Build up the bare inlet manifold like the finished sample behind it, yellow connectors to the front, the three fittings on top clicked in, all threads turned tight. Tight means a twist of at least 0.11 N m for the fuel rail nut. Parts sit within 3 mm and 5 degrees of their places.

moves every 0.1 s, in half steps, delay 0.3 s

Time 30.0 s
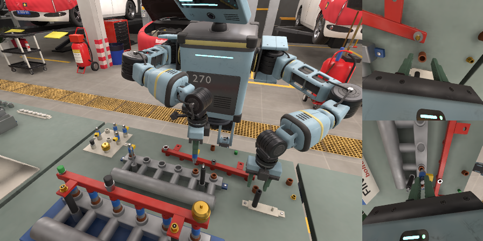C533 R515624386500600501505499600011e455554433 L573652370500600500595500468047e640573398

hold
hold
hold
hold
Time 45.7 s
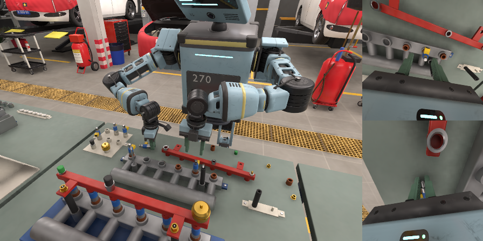C533 R465658434499600500492500400012e411592488 L513624389500600500595500469046e590563390

R500496500
R500488500
R500476500
R500458500
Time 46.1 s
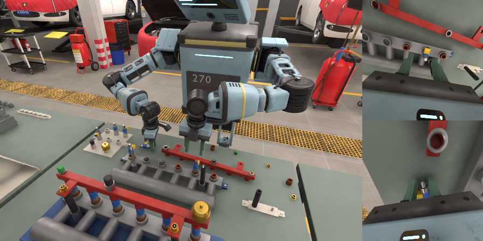C533 R465659434499600500492500400027e411593488 L513624389500600500595500469046e590563390

R500446500
R500454500
R501470502
R500486500
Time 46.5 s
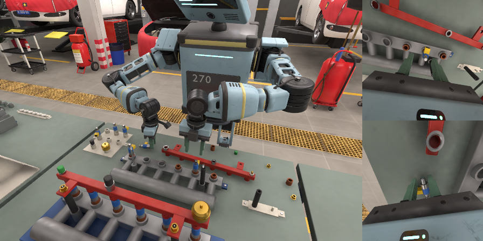C533 R465653434499600500492500400027e410591488 L513624389500600500595500469046e590563390

hold
R500500500
hold
hold
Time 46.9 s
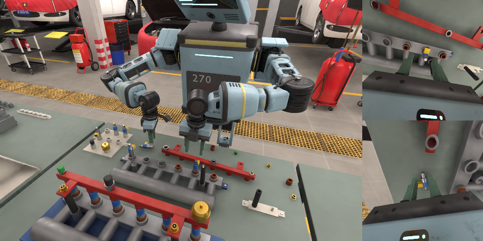C533 R465646434499600500492500400027e410588488 L513624389500600500595500469046e590563390

R500490500501500497500
R498482501500500494505
R486486501499500477500
R474494504498500456500
R457502506495502438500
